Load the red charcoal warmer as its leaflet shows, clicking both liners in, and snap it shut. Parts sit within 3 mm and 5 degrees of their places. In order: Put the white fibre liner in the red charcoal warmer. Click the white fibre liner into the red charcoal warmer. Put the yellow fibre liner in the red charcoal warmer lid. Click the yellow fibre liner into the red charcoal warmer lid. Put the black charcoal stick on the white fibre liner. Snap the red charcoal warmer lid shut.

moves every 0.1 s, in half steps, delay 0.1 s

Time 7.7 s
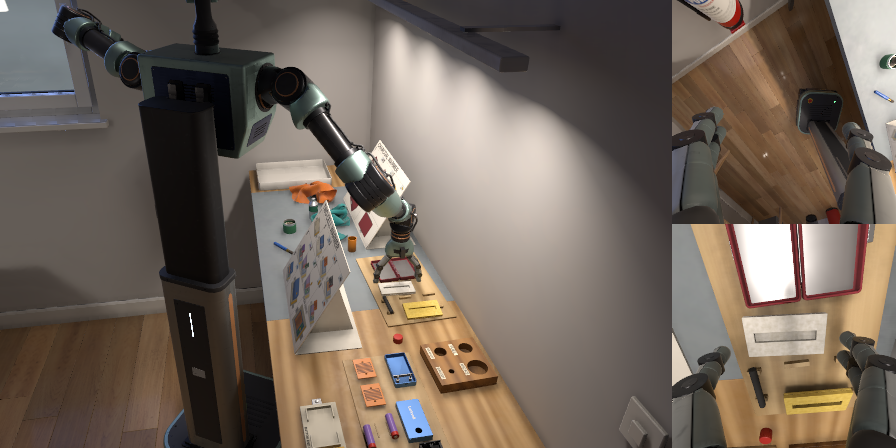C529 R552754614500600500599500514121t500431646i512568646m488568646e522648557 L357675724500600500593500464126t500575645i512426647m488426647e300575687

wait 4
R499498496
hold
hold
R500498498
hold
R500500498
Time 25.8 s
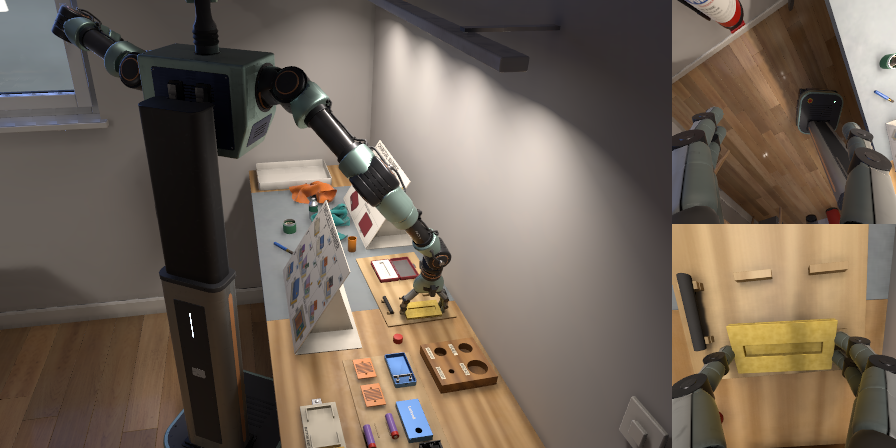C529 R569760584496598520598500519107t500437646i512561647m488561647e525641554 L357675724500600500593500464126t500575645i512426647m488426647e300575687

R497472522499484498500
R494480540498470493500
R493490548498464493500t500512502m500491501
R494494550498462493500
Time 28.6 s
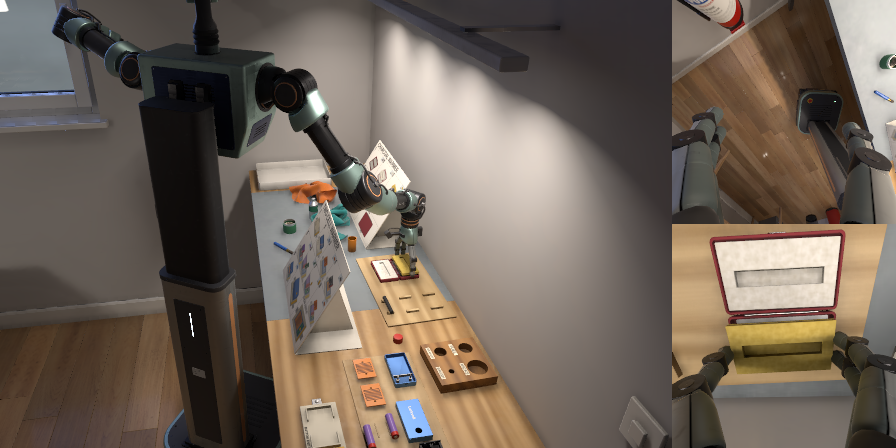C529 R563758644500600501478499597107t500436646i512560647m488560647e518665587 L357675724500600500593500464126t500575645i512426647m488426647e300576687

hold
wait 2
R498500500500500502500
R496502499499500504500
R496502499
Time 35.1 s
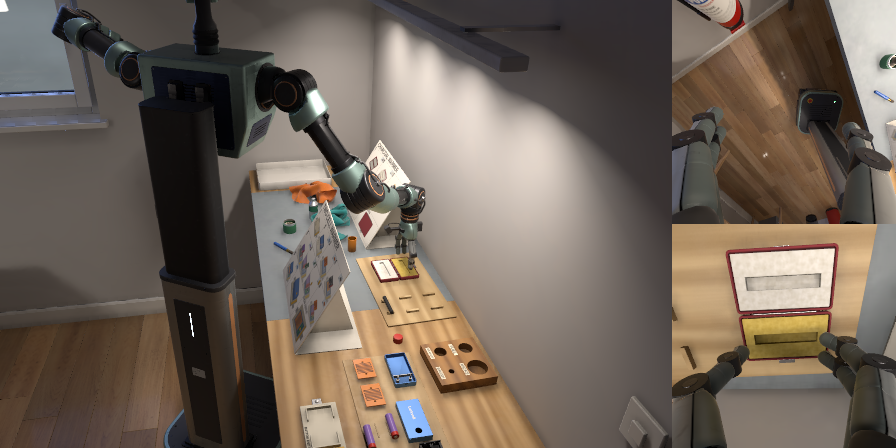C529 R562753643500600500478500597077t500452646i512547647m488547647e519664584 L357675724500600500593500464126t500575645i512426647m488426647e300576687

R487494462504502484500
R482492448504504483500
R475490432505504479500
R470490421505504479500
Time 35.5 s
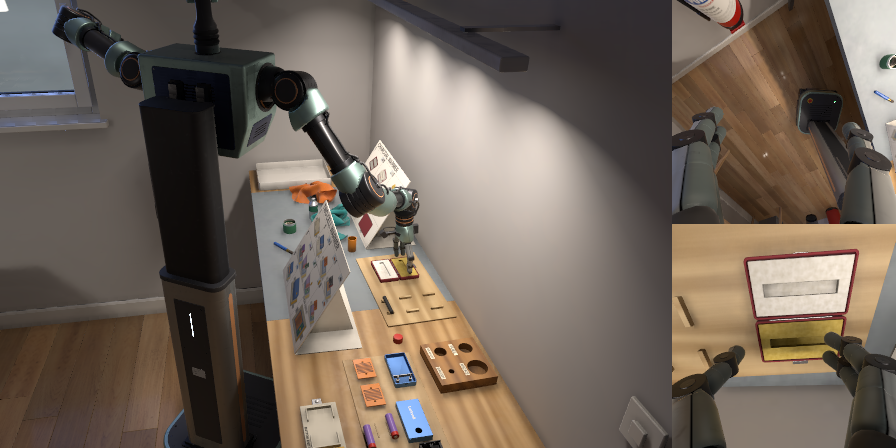C529 R560752636510600502479500598088t500447646i512552647m488552647e518660572 L357675724500600500593500464126t500575645i512426647m488426647e300576687

R469492416504506484500
R471496417504506491500
R471498415503506497500
R473500417
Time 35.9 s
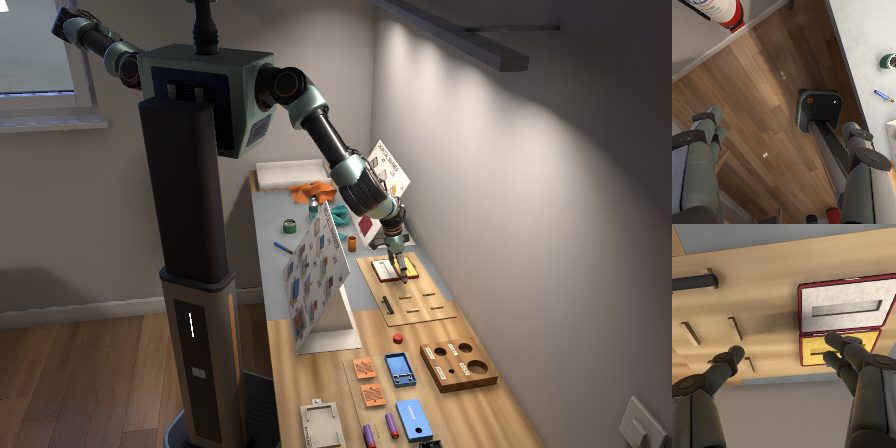C529 R553751617522597505484499599088t500447646i512552647m488552647e519645552 L357675724500600500593500464126t500575645i512426647m488426647e300575687

R473504417500504508500
R474504422499506512500
R478504429496506516500
R483506442496504516500
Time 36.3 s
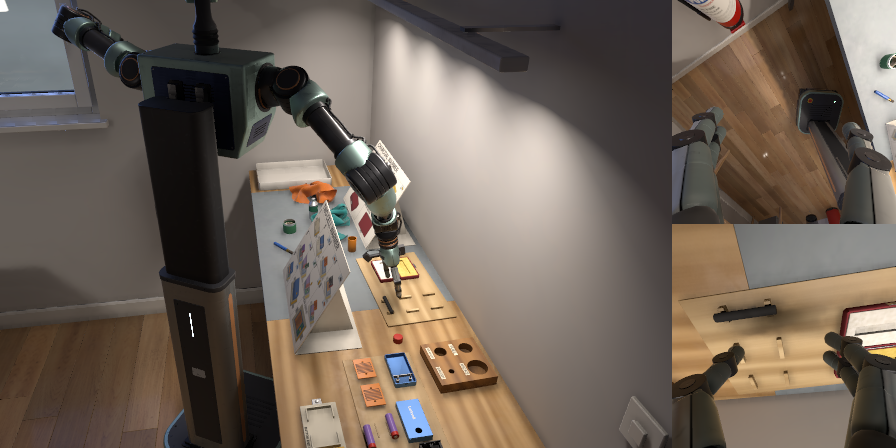C529 R548752601518598504487498599088t500447646i512552647m488552647e522636547 L357675724500600500593500464126t500575645i512426647m488426647e300575687

R488504458497502512500
R493502471498502508500
R497500485
R498500493500500502500
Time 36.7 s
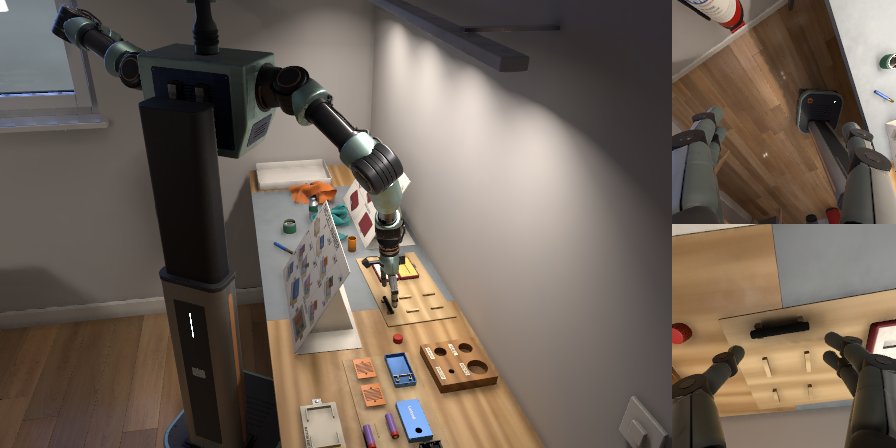C529 R545753592509600502489499599088t500447646i512552647m488552647e525630546 L357675724500600500593500464126t500575645i512426647m488426647e300575687

hold
hold
hold
R499510498
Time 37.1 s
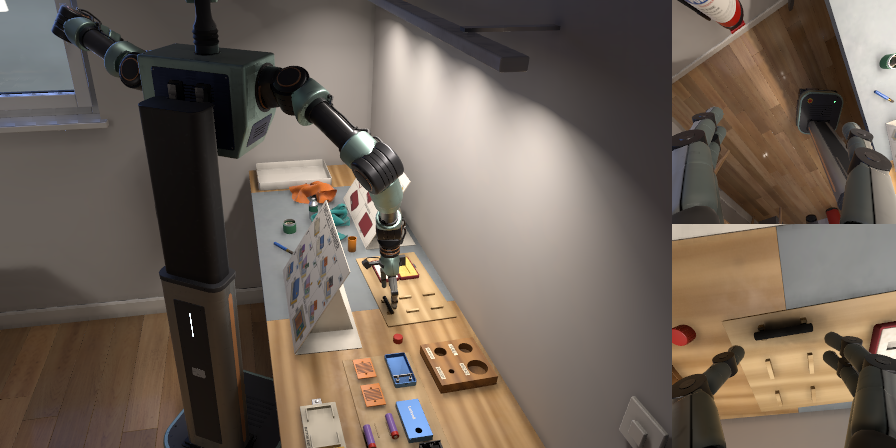C529 R545753591508600502489499599088t500447646i512552647m488552647e525630546 L357675724500600500593500464126t500575645i512426647m488426647e300575687

R499520498
R499528498
R499530498
R500526498500502500500
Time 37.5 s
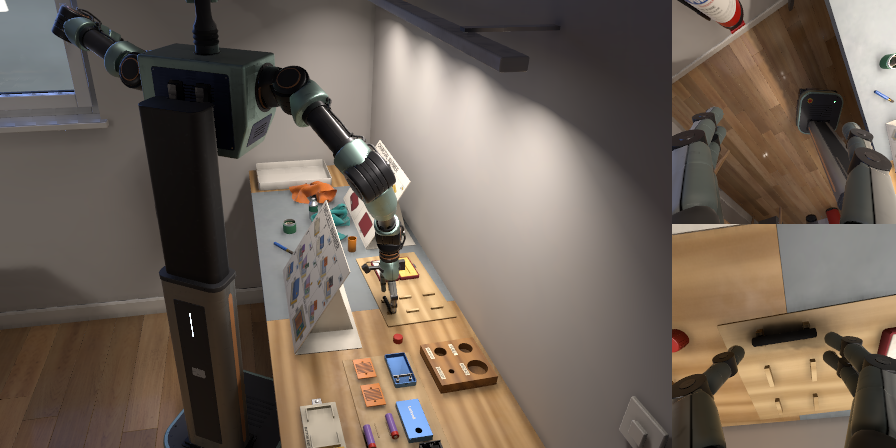C529 R544758591508600502490499599088t500447646i512552647m488552647e521635545 L357675724500600500593500464126t500575645i512426647m488426647e300575687

R500518500
R500510500
hold
hold
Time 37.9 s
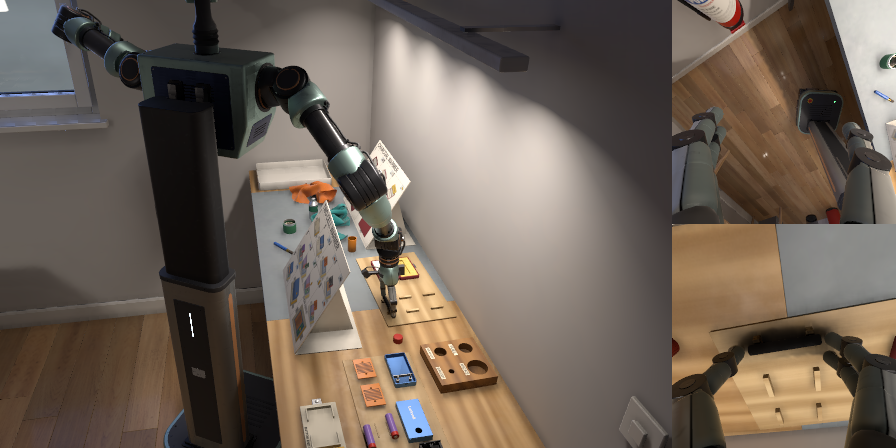C529 R544761591508600501490499600088t500447646i512552647m488552647e516641546 L357675724500600500593500464126t500575645i512426647m488426647e300575687

hold
Rt500507500i500495500m500496500
hold
Rm500496500
Rt500502500i500495500m500496500
Ri500495500m500495500
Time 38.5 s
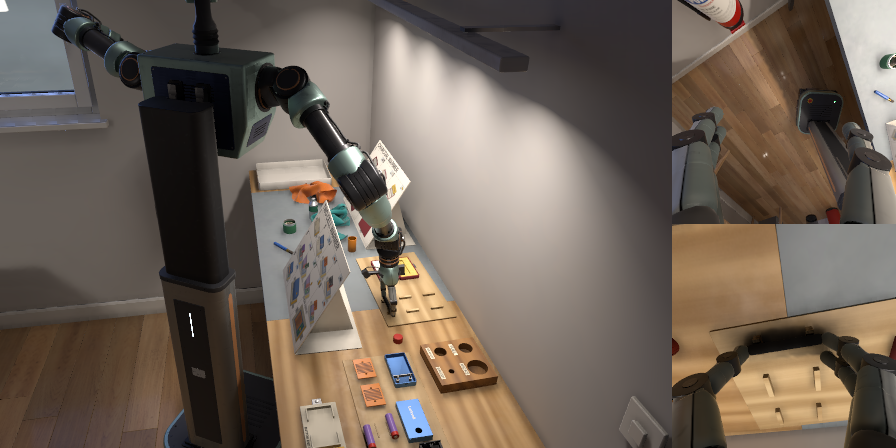C529 R545761591508600501490499600078t500453646i512548647m488548647e516641546 L357675724500600500593500464126t500575645i512426647m488426647e300575687

Rt500497500i500500499
Rt500499500i500499500m500499500
Rt500504500i500497500m500498500
Rt500508500i500493500m500495500
Ri500493500
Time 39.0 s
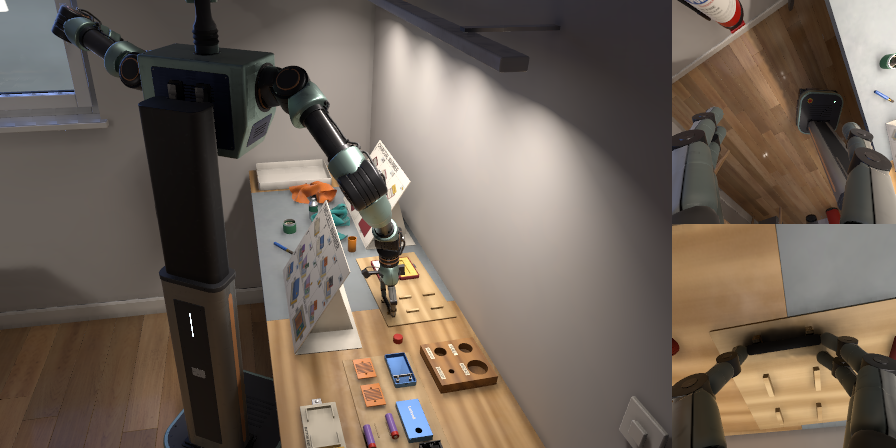C529 R545761591508600501490499600077t500451646i512546646m488545647e516641546 L357675724500600500593500464126t500575645i512426647m488426647e300575687

R500490500i500492500
R500476502t500506500i500491500m500497500
R500470518500500498500
R501474548501500496500t500507500i500491500m500498500
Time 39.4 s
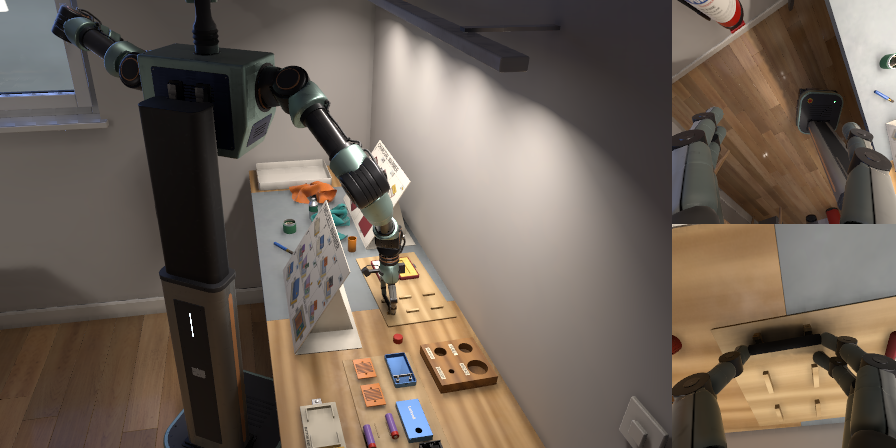C529 R545759591508600501490499600072t500454646i512546646m488540647e518638545 L357675724500600500593500464126t500575645i512426647m488426647e300575687

R501480574501500494500
R501484589502500492500
R500490593502500492500
R500492593502500492500
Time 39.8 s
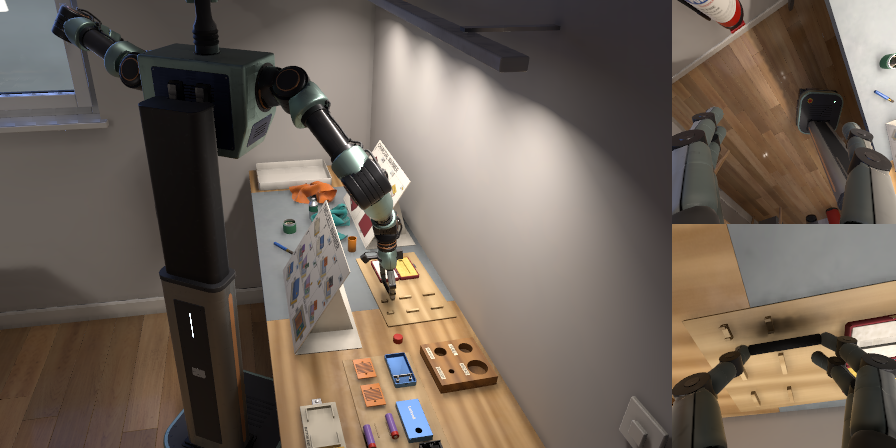C529 R545755605512599502490499600071t500454646i512546647m488539647e518643549 L357675724500600500593500464126t500575645i512426647m488426647e300575687

R502494595502500492500
R502498593502500492500
R501500589502500492500t500506500
R501502582502500492500i500492500
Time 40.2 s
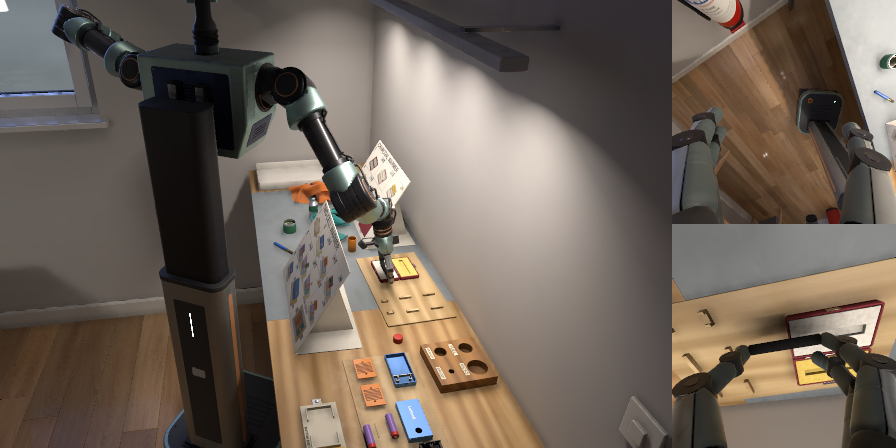C529 R546754626518598503490498600071t500454646i512546647m488539647e511657558 L357675724500600500593500464126t500575645i512426647m488426647e300575687

R499506562
R500516533501500496500
R501518513i500491500
hold
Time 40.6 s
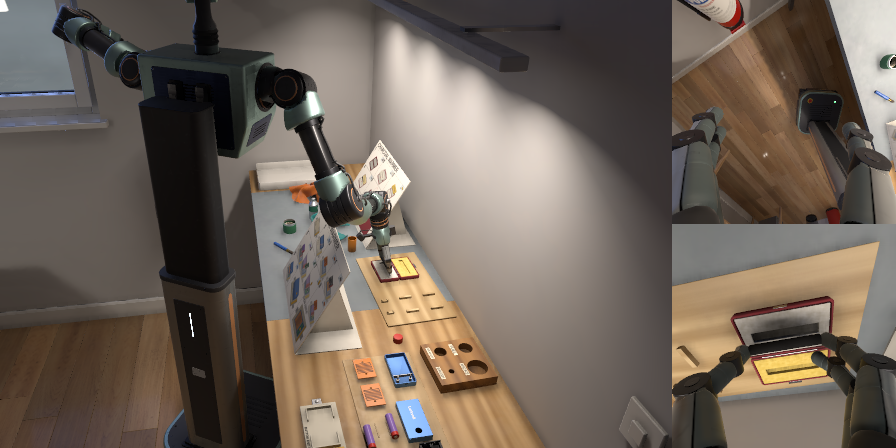C529 R546756640522598504491498600071t500454646i512546647m488539647e504668570 L357675724500600500593500464126t500575645i512426647m488426647e300575687

hold
hold
hold
hold
